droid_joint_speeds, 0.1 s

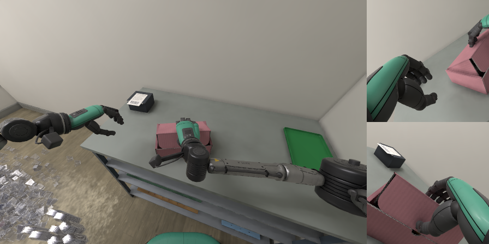R joints 54 34 -83 124 -13 -81 81, 457 11 122, 50 7 -87, 86 13 50, 56, tips 15 11 124, 21 83 125, 4 82 126, -13 82 121, -28 85 109. L joints -22 68 19 126 88 -34 -11, 446 246 182, 27 -36 -89, -79 44 -42, 29, tips 14 -25 124, 21 -69 125, 4 -69 125, -12 -70 121, -28 -72 109. Torso joints 295. Base. Head 0 40. Camera 116 1 533, 71 0 -70, 1 -100 0

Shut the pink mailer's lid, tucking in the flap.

[-0.01, -0.02, -0.09, -0.05, -0.16, -0.01, 0.11, 0.55, 0.000, 0.000, 0.000, 0.000, 0.000, 0.000, 0.000, 0.000, 0.000, 0.000, 0.000, 0.000, 0.000, 0.000, 0.000, 0.02, 0.02, -0.04, -0.02, 0.02, 0.02, -0.01, 0.69, 0.000, 0.000, 0.000, 0.000, 0.000, 0.000, 0.000, 0.000, 0.000, 0.000, 0.000, 0.000, 0.000, 0.000, 0.000, 0.003, 0.000, 0.000, 0.00, 0.00, 0.00]
